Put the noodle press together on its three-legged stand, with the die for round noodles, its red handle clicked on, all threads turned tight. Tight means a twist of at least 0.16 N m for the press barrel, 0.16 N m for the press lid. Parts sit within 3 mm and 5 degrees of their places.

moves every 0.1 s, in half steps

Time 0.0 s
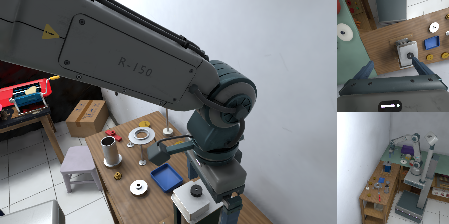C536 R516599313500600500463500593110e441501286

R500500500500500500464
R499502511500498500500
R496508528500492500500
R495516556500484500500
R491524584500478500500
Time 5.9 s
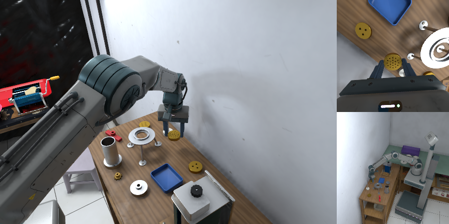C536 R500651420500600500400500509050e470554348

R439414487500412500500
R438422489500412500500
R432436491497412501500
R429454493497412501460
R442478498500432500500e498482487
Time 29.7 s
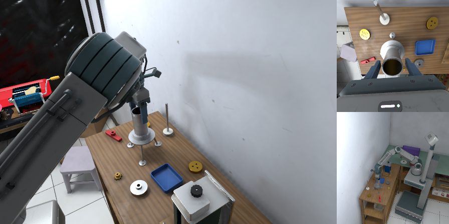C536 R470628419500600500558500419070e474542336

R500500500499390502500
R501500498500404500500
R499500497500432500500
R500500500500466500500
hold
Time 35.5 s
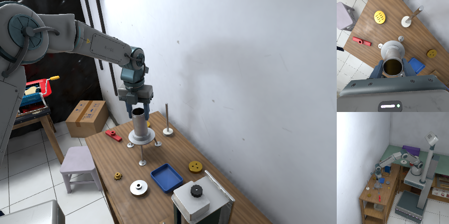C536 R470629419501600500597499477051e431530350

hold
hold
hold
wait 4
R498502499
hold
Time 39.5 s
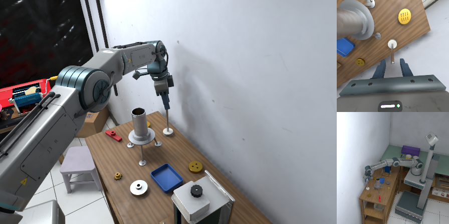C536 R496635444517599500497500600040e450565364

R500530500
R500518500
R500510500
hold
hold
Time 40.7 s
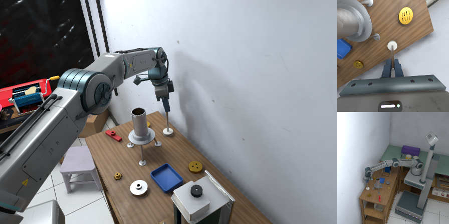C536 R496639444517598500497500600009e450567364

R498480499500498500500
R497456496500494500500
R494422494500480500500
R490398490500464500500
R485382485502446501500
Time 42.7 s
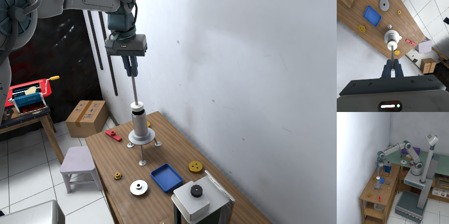C536 R470585420503598517401500515009e443513326

hold
hold
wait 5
R504508500
R504520500
R504524500
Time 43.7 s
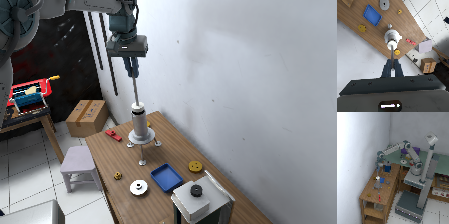C536 R470587420503598518401500515009e443514326

R500522500
R500526500
R502538501
R503554499
R501566498500500500500
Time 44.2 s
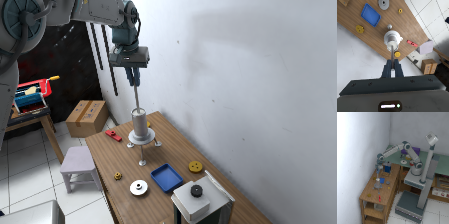C536 R470596420502598517401500515009e445515328

R501572498
R502570501
R500558500
R501544498
R501526498
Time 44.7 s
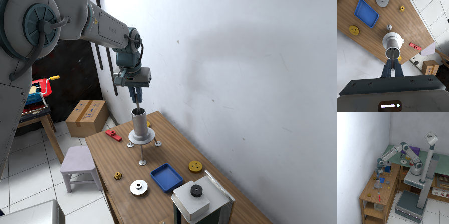C536 R470612420502598517401500515009e447519332

R500514500
hold
hold
hold
R501502498500500500527
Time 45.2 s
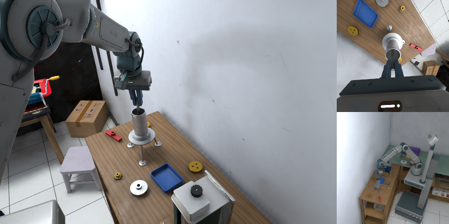C536 R470614420502598517401500515009e447519332

hold
hold
hold
R500498500
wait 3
R499482493500498500500
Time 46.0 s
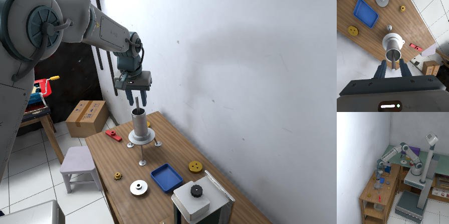C536 R470614420502598517401500515036e447520332

R498468483498492499500
R499466456498478499500
R498480428497462501540
R497506401495444502540
R497532387492428498540
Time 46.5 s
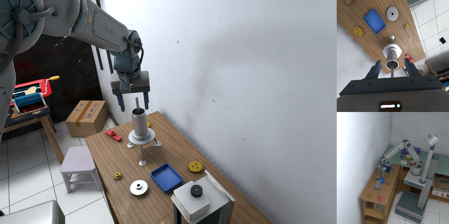C536 R469610404497599514401500483076e448513321

R497564392490414497514
R498586403490406497500e542508473
R502604417491404495500e553522490
R505610428492404494500
R502614437493404492500
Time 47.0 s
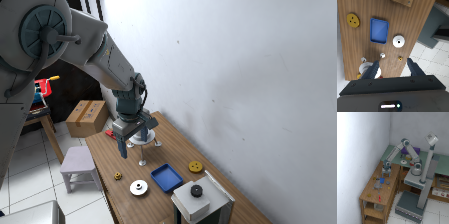C536 R469634381495600503446500416080e458515315

R503616445496408491500
R503606456498422492500
R504590468498438495500
R503568481500460496500
R502548488499478497500
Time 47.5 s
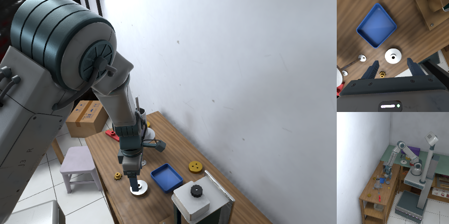C536 R469658373499600500500500400080e468525322

R501528494501490498500
R501516498
R501506498
hold
R500500500
hold
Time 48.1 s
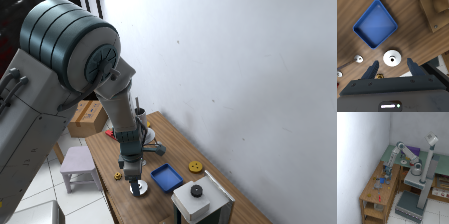C536 R469661372500600500503500400080e468527325

hold
hold
R499518502
R498536504
R498544504
R499538502
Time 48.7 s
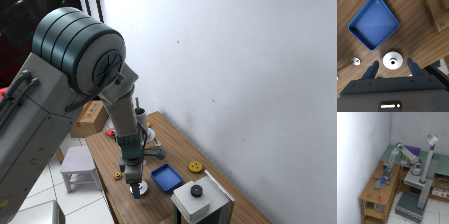C536 R469667373500600500503500400080e469531329

R500528500
R500518500
hold
hold
hold
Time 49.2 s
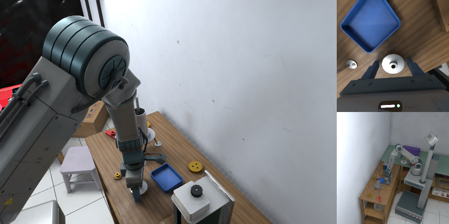C536 R469671373500600500503500400080e470534332

R500500500500500500460
R500500500500500500460
R500500500500500500460
R500500500500500500490
R500498500500500500490
R500498500500500500490
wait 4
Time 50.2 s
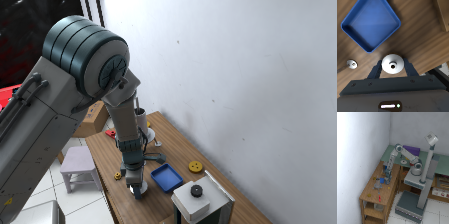C536 R469671373500600500503500400059e469534332

R500480500500498500500
R501454503500494500500
R501420512500482500500
R501396519500470500500
R501382528499458502500
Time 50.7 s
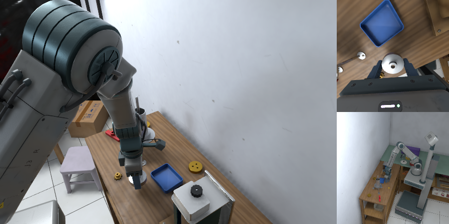C536 R469656375500600500514500401059e469526323

R501378532499450502500
R502378538499446502500
R502380542500442500500
R501380548500440500500
R501382553500438500500
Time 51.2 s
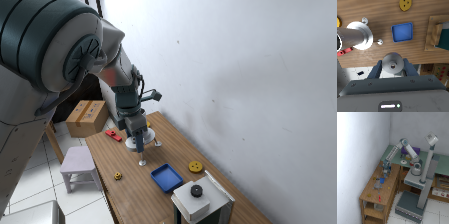C536 R470628384500600500554500416059e467518311

R500388564499436502500
R499398574499436502500
R496412588500438500500
R494430596500442500500
R494458595500454500500
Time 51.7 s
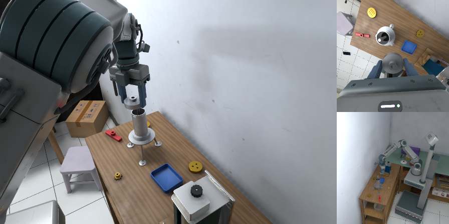C536 R470601402500600500590500457059e469524319

R497488585500466500500
R498508563502478501500
R499518540503488499500
R501516519501494498500
R501512507
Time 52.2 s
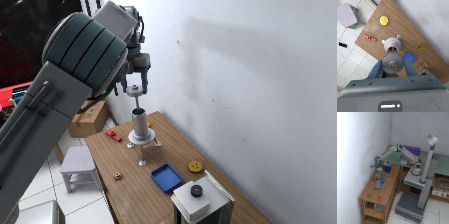C536 R470601419500600500598500480059e469533332

R499506502
hold
hold
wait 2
R500512500502500501500
R499524502
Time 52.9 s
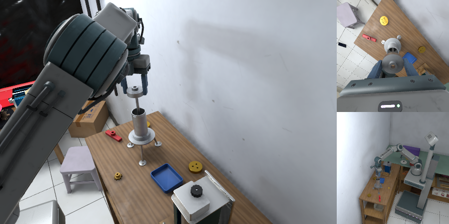C536 R470603419500600500598500480059e469534332

R501530503
R500524500
R500520500
R501518498
R500524500
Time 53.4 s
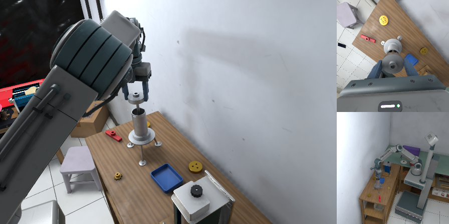C536 R470609420500600500598500480059e471536333

R500532500
R500544500
R501548498
R500544500
R500532500
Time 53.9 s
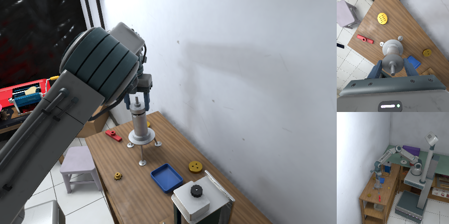C536 R470620420500600500598500480059e472539334

R500520500
R500512500
R500506500
hold
hold
R500502500502532501500
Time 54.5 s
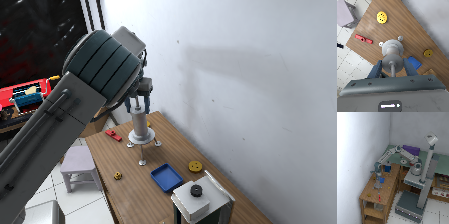C536 R470622420500600500598500480059e473540335

R499502502502566501500
R501502503500596500500
R501504503500610500500
R502504501500616500500
R502502501500618500500
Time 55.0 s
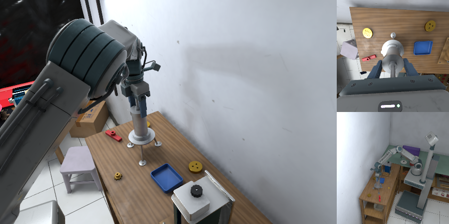C536 R470622420500600500554500416059e467536336

R502502501500618500500
R502502501500618500500
R502502501501618498500
R502502501501618498500
R502502501501618498500
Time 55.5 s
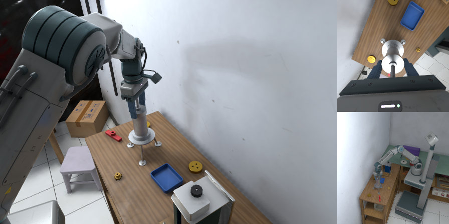C536 R470623419500600500455500411059e459531338

R502502501500618500500
R502502501500618500500
R502502501501618498500
R502502501500618500500
R500502500500618500500
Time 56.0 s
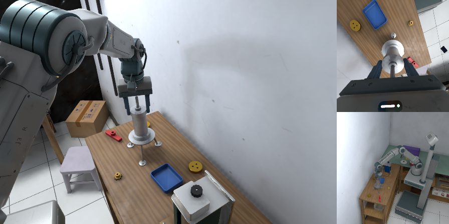C536 R470623419500600500400500494059e451528340

R500502500498618499500
R500502500498618499500
R500502500500618500500
R500502500500618500500
R500502500498618499500
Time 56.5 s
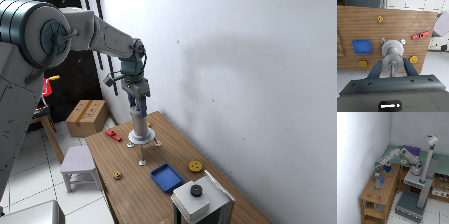C536 R470623419500600500445500584059e444527343

R500502500498616499500
R500502500500616500500
R500502500500618500500
R500502500499618502500
R500502500499618502500
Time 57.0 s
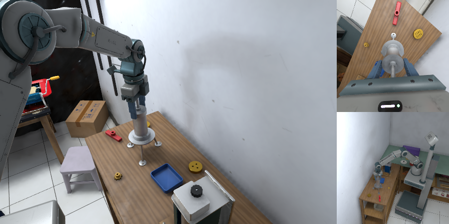C536 R470623419499600500544500590059e436527346

R500502500497616501500
R499502502497616501500
R499502502499618502500
R501502503499616502500
R501502503499602502500
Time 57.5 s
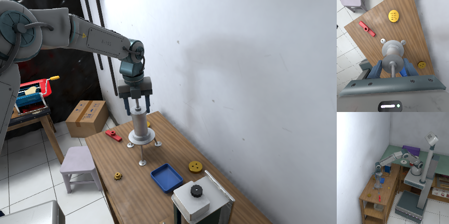C536 R470623419500600501598500517059e428528349

R501502503499584502500
R499502502501550503500
R499500502501520503500
hold
hold
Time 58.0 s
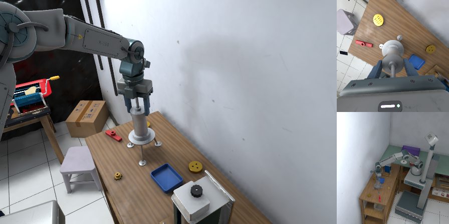C536 R470624419501600500595500468059e425529350

R499502502501498503517
hold
hold
hold
R501498498500496500500
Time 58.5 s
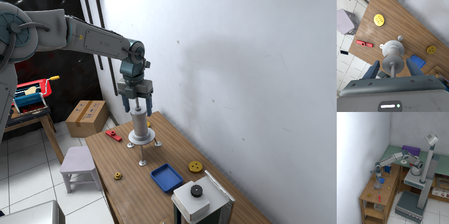C536 R470624420500600501595501468076e426530350

R501500498500468500500
R500500500500436500500
R501500498500408500500
R499498497500392500500
R499498497500384500500
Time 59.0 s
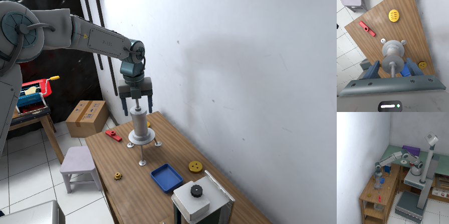C536 R470624419499600500596501527076e430528349

R501498498500382500500
R501500498502384501500
R501500498502384501500
R501500498503382499500
R501500498501382498500
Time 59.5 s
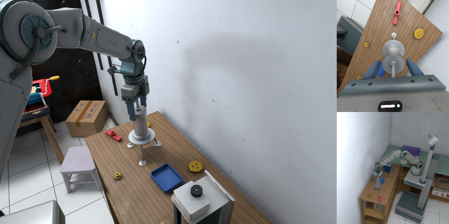C536 R470624419500600500525500597076e438527345

R501498498500384500500
R501498498500384500500
R503500499500382500500
R500500500500382500500
R500500500500384500500
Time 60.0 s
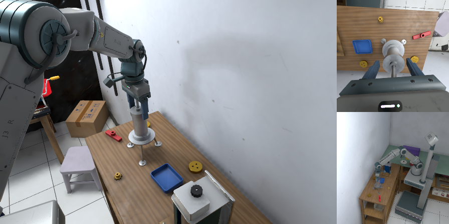C536 R470623419500600500429500571076e445527342

R500500500500384500500
R500500500500382500500
R502500501500382500500
R502500501500384500500
R500500500500384500500
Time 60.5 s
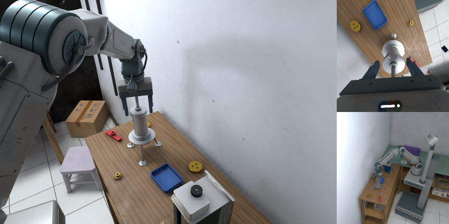C536 R470623419500600500403500475076e453529340

R500500500500382500500
R500500500500382500500
R500500500499382502500
R498500499499384502500e537516490
R498500499500384500500
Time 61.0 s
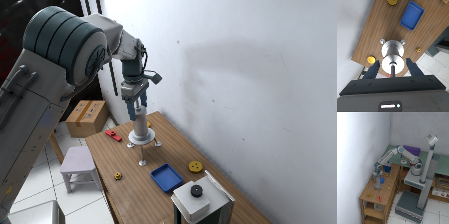C536 R470623419500600500473500404076e461532338

R500500500500382500500
R498498499500382500500
R500500500499384502500
R501500498499384502500
R500500500500384500500
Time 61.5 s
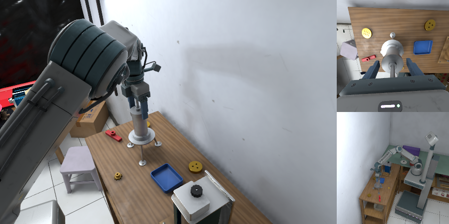C536 R470623419500600500569500428076e469537336

R498498499502396501500
R499500497500416500500
R501500498500450500500
hold
hold
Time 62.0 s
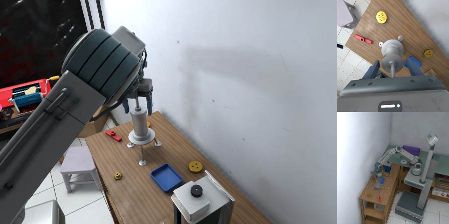C536 R470623419500600500598500480076e473539335

R500500500500500500460
R500500500500500500460
R500500500500500500460
R501500498500500500490
R501500498500500500490
R501500498500500500490
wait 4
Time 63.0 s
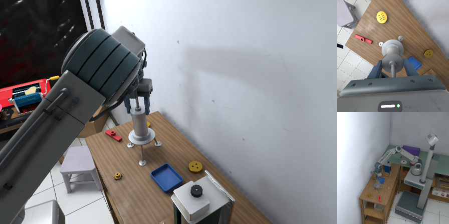C536 R470623419500600500598500480059e473539335

R500500500500532500500
R500500500500568500500
R500500500500596500500
R500500500500608500500
R502500501500614500500e477484506
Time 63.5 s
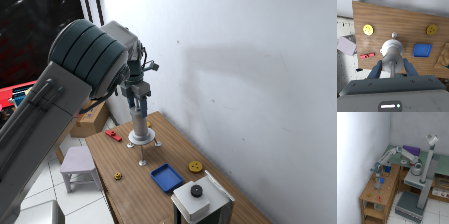C536 R470623419500600500562500422059e468536336

R503500499500618500500
R503500499500618500500
R503500499501618498500
R503500499501618498500
R503500499500618500500
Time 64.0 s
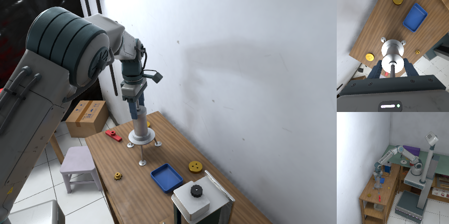C536 R469623420499600500464500407059e461532338

R503500499500618500500
R503500499498616499500
R503500499498616499500
R503500499498618499500
R502500496498618499500
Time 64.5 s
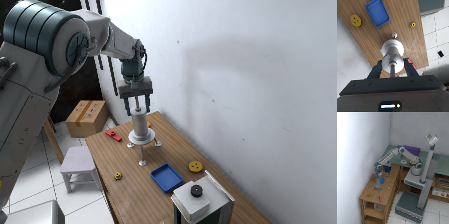C536 R470623420500600500401500484059e453529340

R502500496498618499500
R502500496498618499500
R502500496498618499500
R502500496500616500500
R501500498500616500500
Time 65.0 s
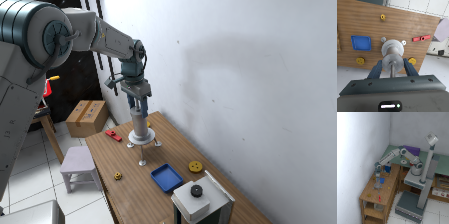C536 R470624420500600501436500577059e445527343

R501500498497618501500
R501500498499618502500
R501500498500618500500
R501500498498616499500
R501500498498616499500
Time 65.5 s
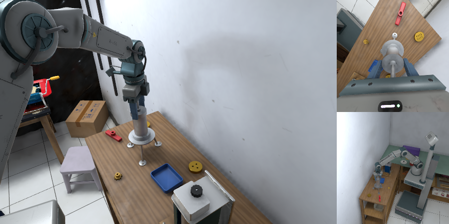C536 R470624419500600501534500594059e438527345

R501500498498618499500
R501500498499618502500
R501500498499618502500
R501500498499616502500
R500500500497614501500
